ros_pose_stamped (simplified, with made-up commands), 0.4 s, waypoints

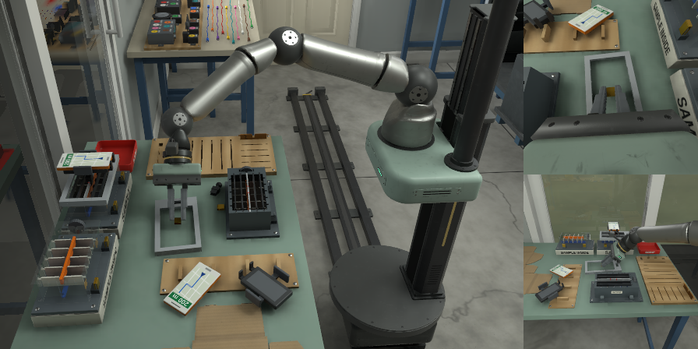R 690 326 881, 2 69 -72, 100 2 5, 15. Base. Camera 571 1276 1674, -7 -81 -58, -100 8 1
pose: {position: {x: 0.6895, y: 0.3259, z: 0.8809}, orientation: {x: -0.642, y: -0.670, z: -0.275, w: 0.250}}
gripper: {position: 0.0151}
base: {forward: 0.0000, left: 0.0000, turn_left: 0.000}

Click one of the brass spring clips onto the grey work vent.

pose: {position: {x: 0.6259, y: 0.3294, z: 0.9409}, orientation: {x: -0.506, y: -0.807, z: -0.299, w: 0.053}}
gripper: {position: 0.0004}
base: {forward: 0.0001, left: 0.0003, turn_left: 0.000}
